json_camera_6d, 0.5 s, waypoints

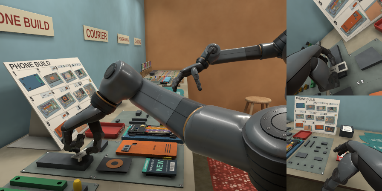R 203 -36 954, -15 94 -30, -94 -4 33, 96, tips 17 -13 122, 29 106 123, 6 107 125, -18 107 121. L -157 150 522, -1 100 10, 100 1 -2, 8, tips 17 -28 108, 25 -62 109, 6 -44 69, -13 -41 62. Base. Camera 1083, -3 -98 -21
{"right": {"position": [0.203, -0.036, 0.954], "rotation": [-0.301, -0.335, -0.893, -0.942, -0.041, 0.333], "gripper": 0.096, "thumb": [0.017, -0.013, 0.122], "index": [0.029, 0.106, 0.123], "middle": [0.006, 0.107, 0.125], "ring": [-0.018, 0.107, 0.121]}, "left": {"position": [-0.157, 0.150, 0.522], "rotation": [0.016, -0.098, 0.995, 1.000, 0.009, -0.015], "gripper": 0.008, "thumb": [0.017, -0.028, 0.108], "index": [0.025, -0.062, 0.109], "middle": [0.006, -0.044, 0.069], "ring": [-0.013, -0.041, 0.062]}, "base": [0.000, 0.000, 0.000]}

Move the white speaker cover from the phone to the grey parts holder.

{"right": {"position": [0.204, -0.036, 0.955], "rotation": [-0.301, -0.321, -0.898, -0.942, -0.047, 0.332], "gripper": 0.096, "thumb": [0.017, -0.013, 0.122], "index": [0.029, 0.106, 0.124], "middle": [0.006, 0.107, 0.125], "ring": [-0.018, 0.107, 0.121]}, "left": {"position": [-0.157, 0.163, 0.525], "rotation": [0.016, -0.098, 0.995, 1.000, 0.014, -0.014], "gripper": 0.006, "thumb": [0.016, -0.029, 0.109], "index": [0.025, -0.061, 0.109], "middle": [0.006, -0.044, 0.070], "ring": [-0.013, -0.041, 0.061]}, "base": [0.000, 0.000, -0.001]}
